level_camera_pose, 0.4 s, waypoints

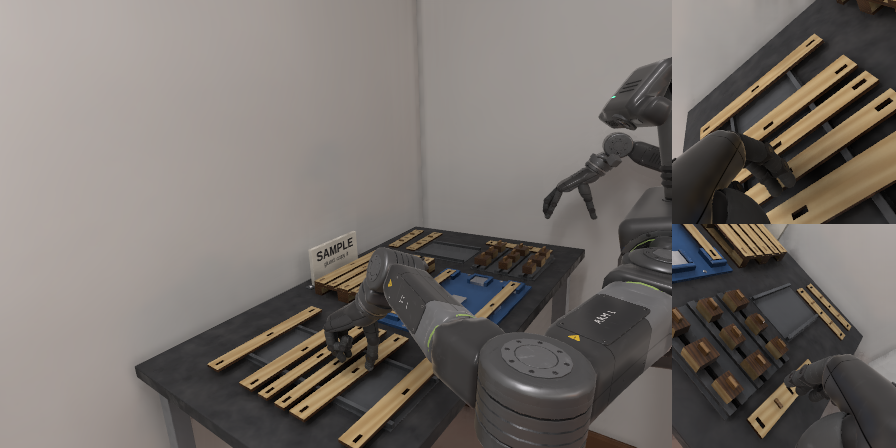R 648 374 1235, 0 100 0, -92 0 40, 96, tips 15 -12 123, 21 106 124, 4 106 125, -13 107 122, -28 104 102. L -1 457 716, 0 100 0, 76 0 -66, 40, tips 14 -19 124, 24 -74 125, 6 -75 125, -10 -41 65, -22 -39 60. Base. Camera 502, -2 27 96, 100 8 0
R662593559500600500408500540096t500500500i500500500m500500500r500500500l500500500 L500614429500600500576500434040t500500500i500500500m500500500r500500500l500500500 B500500500

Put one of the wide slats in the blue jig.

L499620429501600500574500433040
